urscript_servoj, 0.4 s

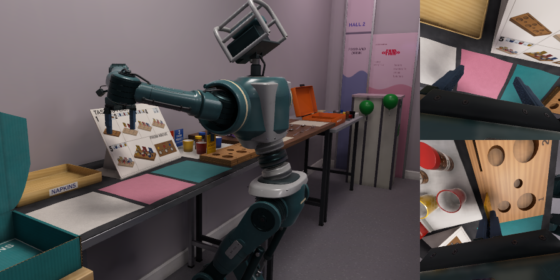R joints 103 59 -103 130 -86 84 165, 343 -209 940, 0 1 -100, -100 8 0, 3. L joints 110 55 -97 101 -76 98 -133, 452 268 1044, 0 0 -100, 0 -100 0, 110. Torso joints 366. Base. Camera -527 1252 1263, 50 -84 -19, -86 -52 0
servoj([1.8039, 1.0280, -1.8041, 2.2703, -1.4962, 1.4643, 2.8752]) # right
rq_move(247) # right
servoj([1.9277, 0.9547, -1.6845, 1.7642, -1.3343, 1.7061, -2.3275]) # left
rq_move(0) # left
set_torso([0.366])
set_base([0.000, 0.000, 0.0000])

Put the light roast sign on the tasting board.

servoj([1.7962, 1.0278, -1.8085, 2.2704, -1.5063, 1.4584, 2.8764]) # right
